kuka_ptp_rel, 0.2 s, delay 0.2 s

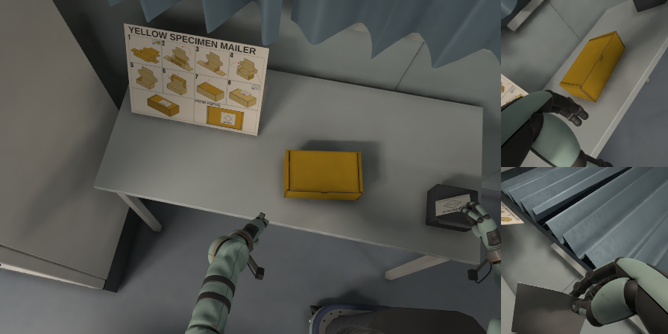R joints 50 63 -82 137 -27 -79 123, 439 -102 960, 77 30 -56, 50 27 83, 0, tips 13 38 103, 23 43 104, 4 46 104. L joints 102 127 -125 121 124 -31 -25, 340 448 927, -1 -6 -100, -92 40 -2, 60, tips 12 -3 105, 18 -75 105, 3 -76 105. Torso joints 241. Base. Camera 110 453 2070, 35 2 -94, 6 -100 0

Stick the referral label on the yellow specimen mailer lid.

R: PTP_REL {A1 1.29, A2 0.75, A3 2.00, A4 2.00, A5 3.70, A6 -0.23, A7 -1.89}
L: GRIP(59.8)
